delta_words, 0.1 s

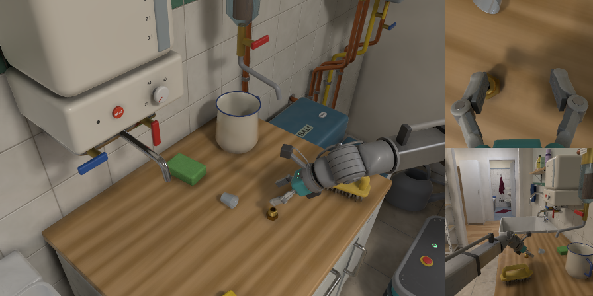R 142 706 679, -68 69 22, 31 0 95, 56. Camera 1613, 1 64 77, 100 -1 0

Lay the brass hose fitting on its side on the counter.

R right 15 up 1 near 16 ccw 8
